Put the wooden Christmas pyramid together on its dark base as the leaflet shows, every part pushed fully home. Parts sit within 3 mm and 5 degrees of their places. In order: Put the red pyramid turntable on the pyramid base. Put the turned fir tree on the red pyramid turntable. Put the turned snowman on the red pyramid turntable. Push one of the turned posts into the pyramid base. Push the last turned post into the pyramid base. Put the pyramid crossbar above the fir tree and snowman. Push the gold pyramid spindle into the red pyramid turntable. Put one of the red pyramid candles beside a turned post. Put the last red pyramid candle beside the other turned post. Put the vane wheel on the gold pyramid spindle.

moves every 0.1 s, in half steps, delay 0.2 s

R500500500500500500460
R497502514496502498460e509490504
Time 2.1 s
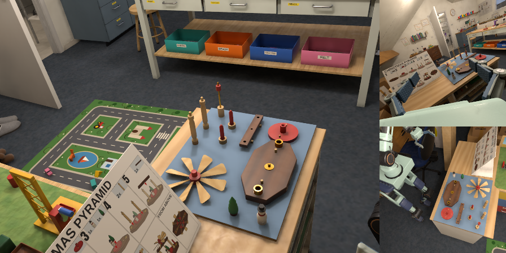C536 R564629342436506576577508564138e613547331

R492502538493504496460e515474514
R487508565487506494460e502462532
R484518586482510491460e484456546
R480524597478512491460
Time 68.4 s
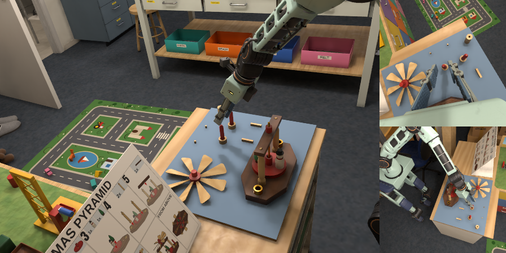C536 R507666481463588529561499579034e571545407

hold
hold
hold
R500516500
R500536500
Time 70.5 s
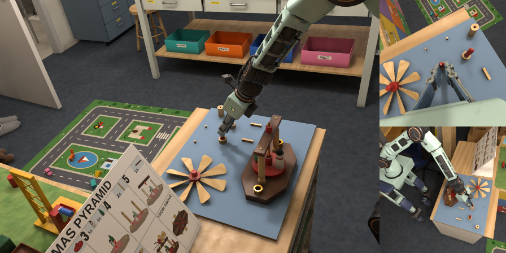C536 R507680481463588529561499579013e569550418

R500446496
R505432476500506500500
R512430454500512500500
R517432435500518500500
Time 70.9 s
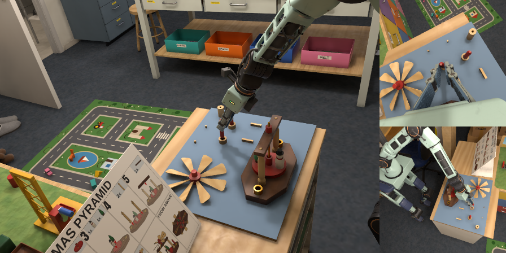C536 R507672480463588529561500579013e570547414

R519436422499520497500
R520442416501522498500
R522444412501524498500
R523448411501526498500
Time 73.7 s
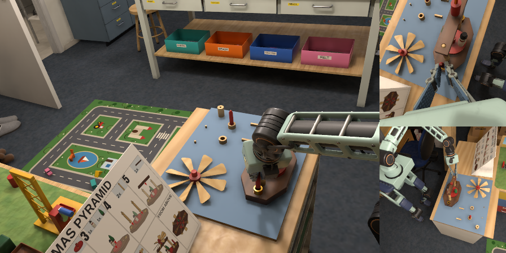C536 R525667415495588547599500512013e591575328

R501514503
R502516501
R500518500
R500518500
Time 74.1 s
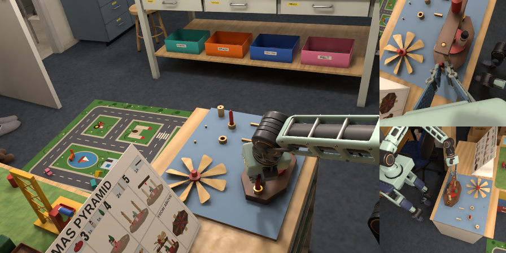C536 R525670415495588547599500512013e590576329

R500516500
hold
R500508500
hold
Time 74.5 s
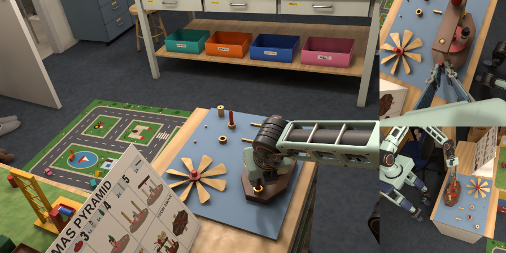C536 R525673415495588547599500512013e589578329

hold
R500504500498500499511
R500502500
hold
R500498500
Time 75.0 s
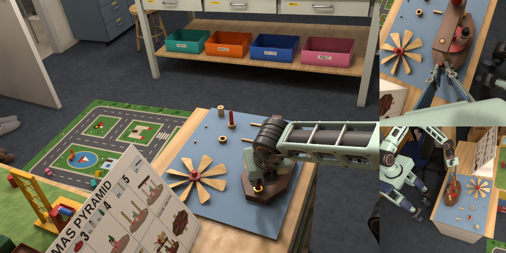C536 R525673415495588547599500512013e589578329

hold
hold
hold
hold
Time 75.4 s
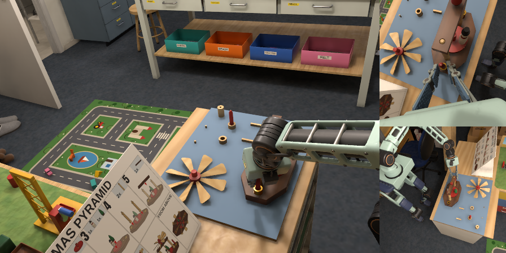C536 R525673415495588547599499512024e589578329

R500486500
R500470500
R500458500
R501450498500500500510
R502438487
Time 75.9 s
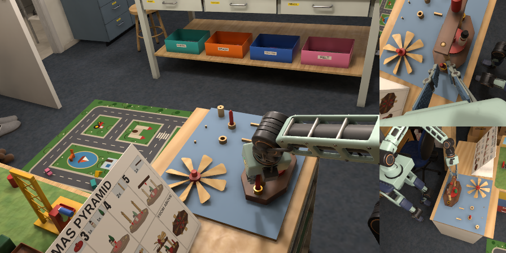C536 R525669415495588547599500512024e590576329

R501424480502496501500
R497412496502488501500
R497414528500482500500
R492436565500476500500
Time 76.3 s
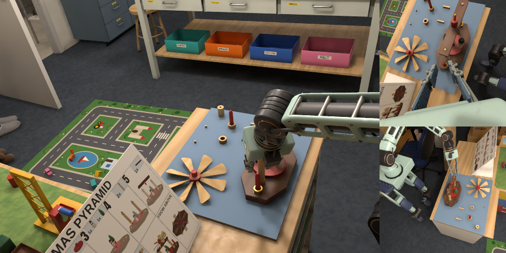C536 R525654412493588547599500514034e595569328

R489466593500472500500
R487490606500470500500
R489504606502472501500
R488512604502474501500
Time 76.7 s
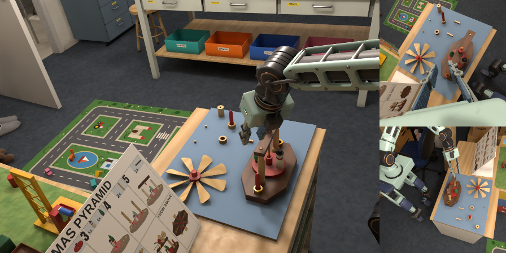C536 R524642428485588544594500533034e594555336

R489518602502474501500
R486522603502476501500
R487524601501476503500
R487528601499476502500
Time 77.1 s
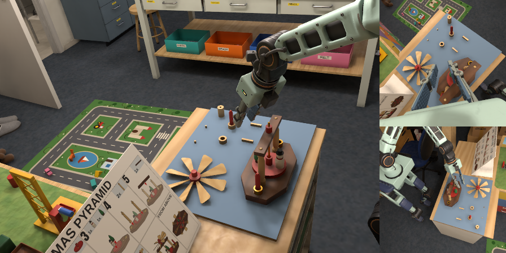C536 R521646451477588541586499551034e585543358

R490530600499476502500
R487534601502478501500
R488534599501478503500
R488538595499478502500
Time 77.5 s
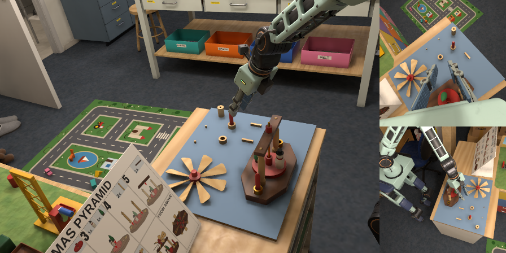C536 R519653474470588536575499566034e578537387

R489540593499480502500e495524621
R489542575499484502500e496528601
R492536556499488502500e496528574
R495526527499492502500e497518541
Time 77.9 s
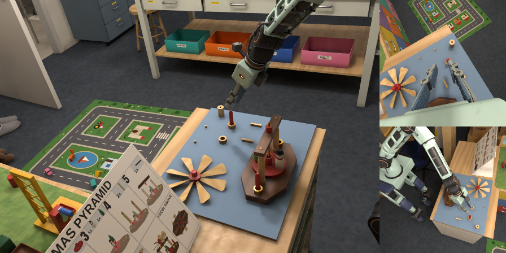C536 R517662494465589530564499576034e575541413

R496516507
hold
R500502500
hold
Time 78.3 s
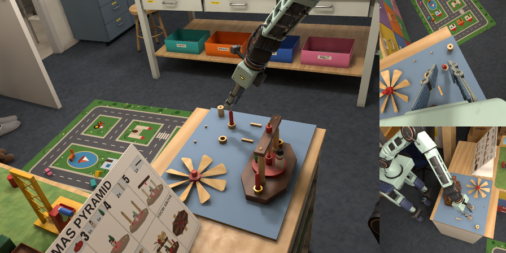C536 R516666500463589528561500580034e574545423

hold
hold
R501518498
R503538499
R503550499
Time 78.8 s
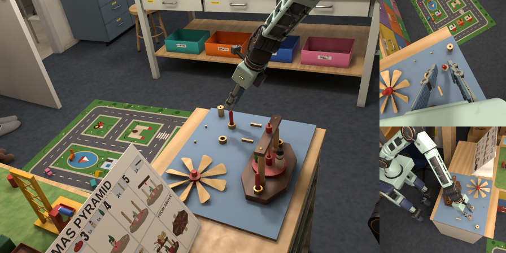C536 R517666500463588528561500579034e574545423

R500552500
R500542500
R503528499
R501512498
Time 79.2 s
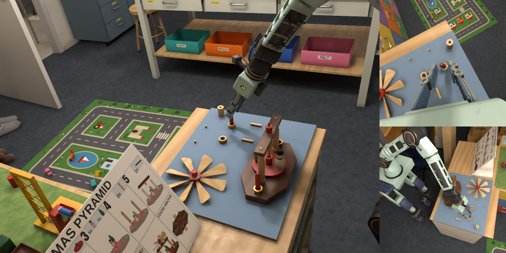C536 R517676499463588528561500580034e573549429

hold
hold
R500500500500500500466
hold
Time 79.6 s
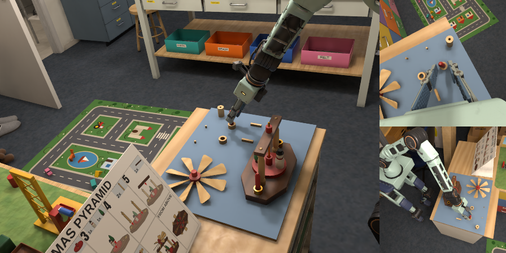C536 R517680499463588528561500580034e573551431

hold
hold
hold
hold
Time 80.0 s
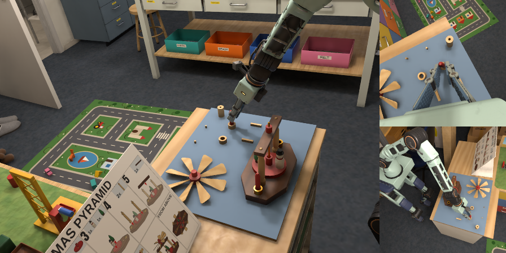C536 R517680499463588528561500580013e573551431

hold
hold
R500474500
R504450497500498500500
R530450481500490500500
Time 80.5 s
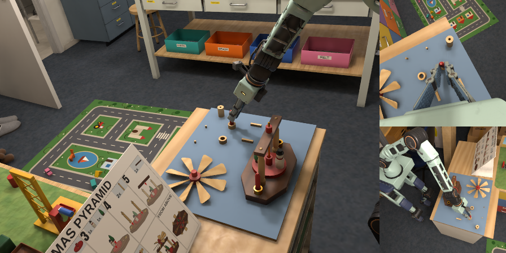C536 R517680499463588528561500580013e573551431

R554468464501478498500
R562478462500470500500
R556484463498464499500
R551490465498462499500
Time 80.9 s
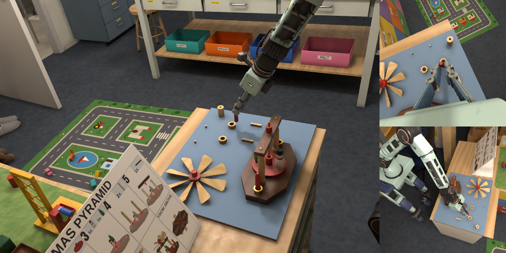C536 R523671495461588526554499584013e580541430

R547492468500462500500
R545492469500460500500
R542494470498460499500
R541494471498462499500
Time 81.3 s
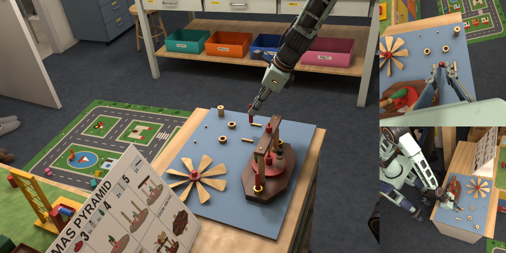C536 R534668487455588514529499596013e591534434

R539496472498462499500
R537496471500462500500
R535496471500462500500
R533498470498462499500
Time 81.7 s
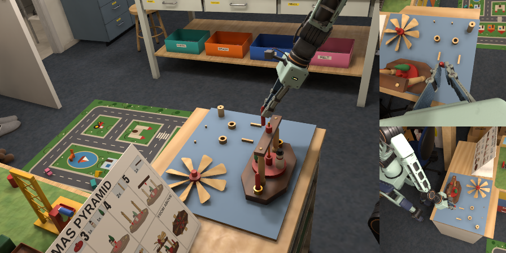C536 R544666481453588500500500600013e596531437

R529500470498464499500
R525502468500464500500
R520502465500464500500
R505508464500468500500
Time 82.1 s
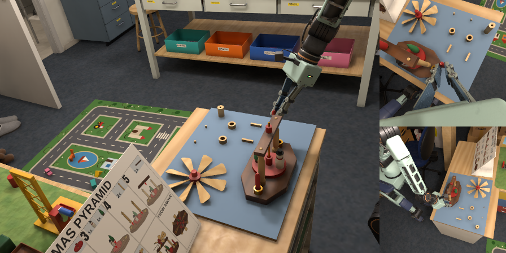C536 R551666474455588486471500596013e599530438

R491514464498476499500
R489514477499486497500
R495510493
hold
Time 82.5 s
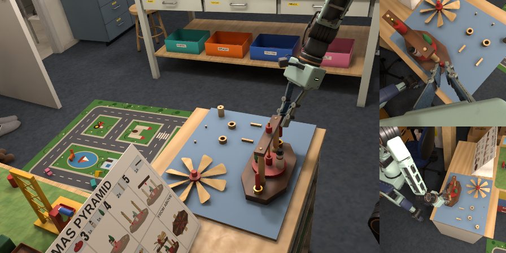C536 R552667466459588476450501586013e598531439

R501502503
hold
hold
hold
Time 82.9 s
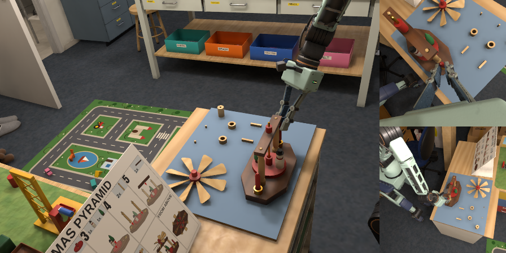C536 R552669465461588475448501585013e597532439

R498506499
R498512499
R498514499
R500514500
R500516500
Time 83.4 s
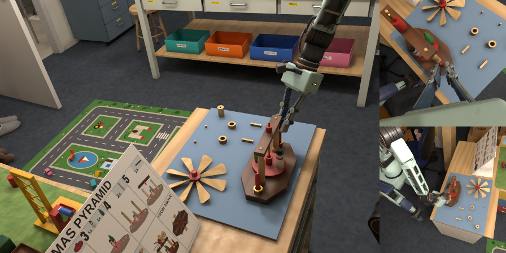C536 R551670465461588475448501585013e597533440

R500518500
R500518500
R500516500
hold
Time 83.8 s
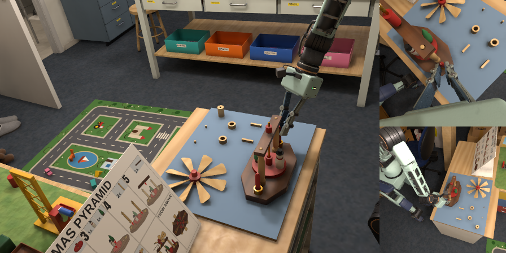C536 R551674465461588475448501585013e595535442

R500508500
hold
hold
R500504500500500500511
R500502500
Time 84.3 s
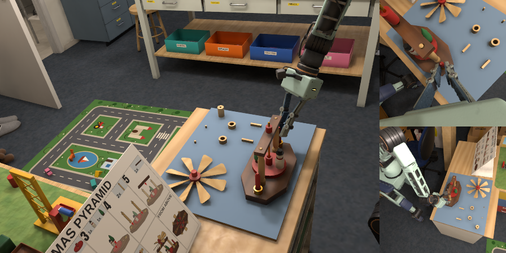C536 R551675465460588475448501585013e595536443

hold
hold
hold
hold
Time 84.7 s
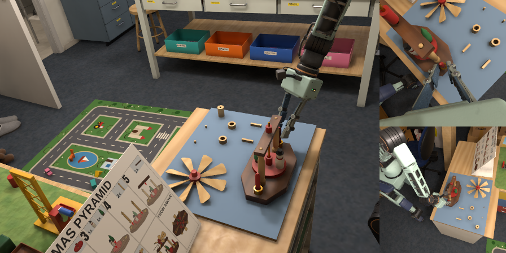C536 R551675465460588475448501585024e595536443

hold
R500484500
R500468500
R501458498
R502452501500500500514
R509438509500502500500
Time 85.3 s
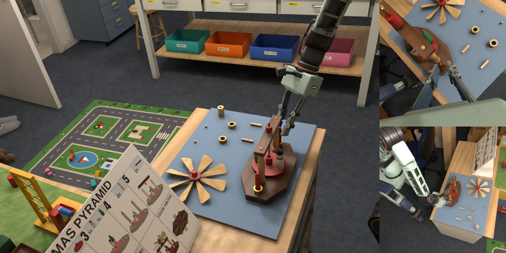C536 R551672465460588475448501585024e596534441

R518426513500506500500
R505418512500514500500
R481420502499522497500
R454444488499530497500
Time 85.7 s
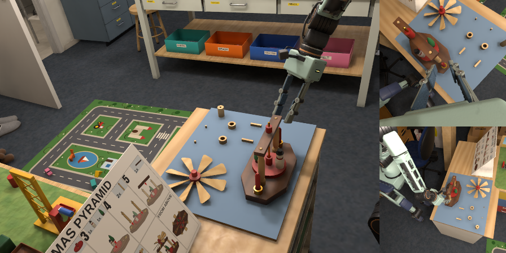C536 R554658467459588476450500587038e603526434

R433472478501534498500
R420496471499534497500
R413508468498534499500
R410518466500536500500
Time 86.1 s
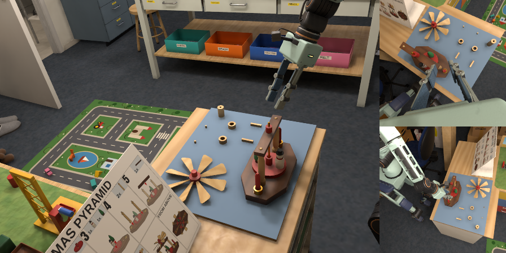C536 R545646465457589485470501595038e607520423

R411526464501536498500
R408532460500534500500
R410536461500532500500
R413538463500532500500
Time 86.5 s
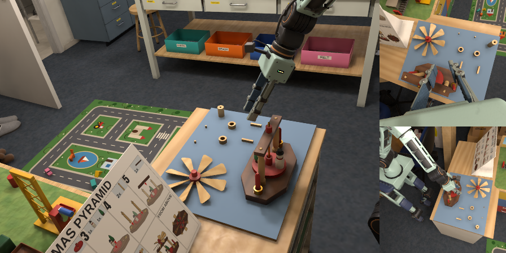C536 R525649458456590497496501600038e598522417

R412540460500532500500
R412544462501532498500
R415546464501530498500
R418550463500528500500
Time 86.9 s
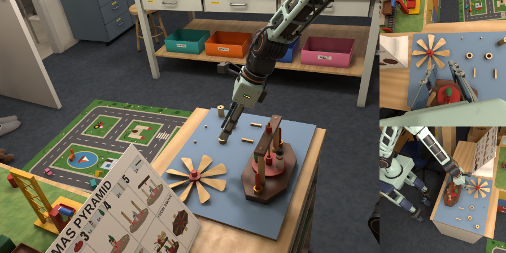C536 R506658450457590507520501598038e583531407

R421552465500528500500
R437548473502522501500
R454540479502516501500
R477526493
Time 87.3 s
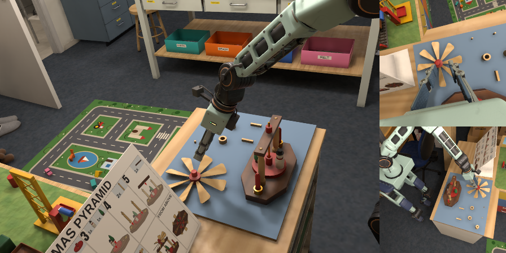C536 R487668442462591517541500591038e568548389

R495514497
R502506501
hold
hold
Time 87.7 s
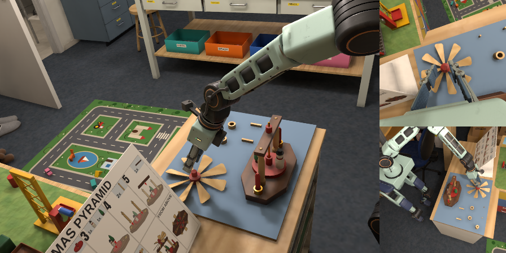C536 R481674440463591520548500588038e563558384

hold
R501522503
R501542503
R501544503
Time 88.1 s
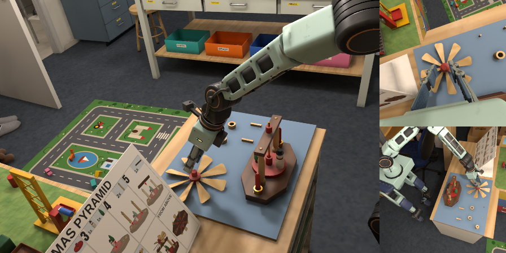C536 R481674440463591520547500588038e563557384

R500530500
R503518499
hold
hold
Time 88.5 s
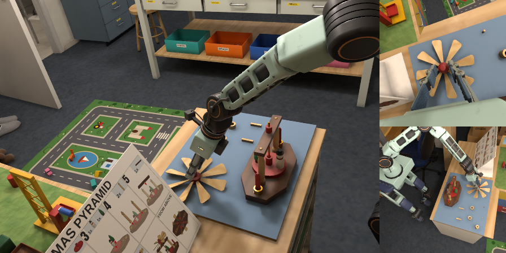C536 R481683440463591520547500588038e561562386

R498498499500500500462
hold
R500500500
hold
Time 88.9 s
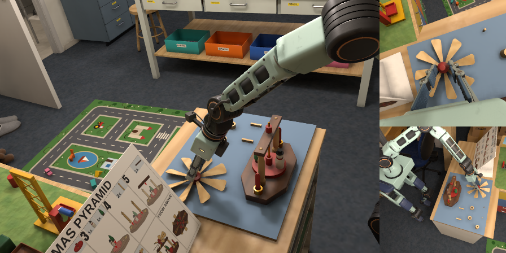C536 R481683440463591520547500588037e561562386

hold
hold
hold
hold
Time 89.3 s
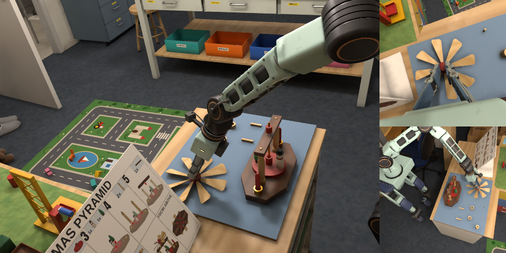C536 R481683440463591520547500588016e561562386

R500488500
R500472500
R503444499
R506420501
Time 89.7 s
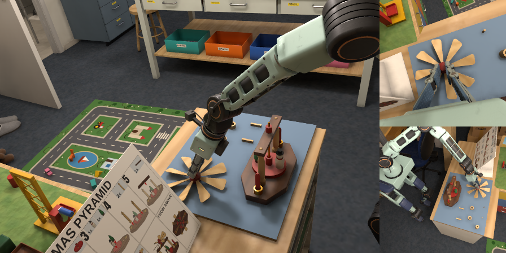C536 R481681440463590520547500588016e561561386

R512400499
R520396501
R530396502
R542400501
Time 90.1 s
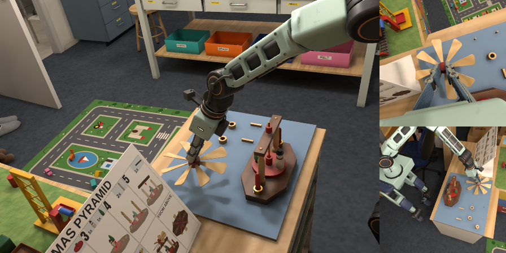C536 R483663440462590520548500588016e567552382

R555408501
R569416501
R580430502
R590442503
